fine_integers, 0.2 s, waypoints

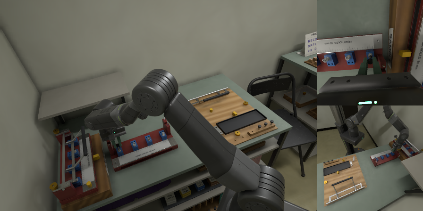R 685 -1 105, 0 0 -100, 59 81 0, 14. Base. Camera 107 386 851, 47 -62 -63, -84 -54 -10
68545,-80,10451,9730,29868,-21,1420,0,0,0

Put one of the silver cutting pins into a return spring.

68569,-9,10069,9738,29890,15,0,-6,16,3
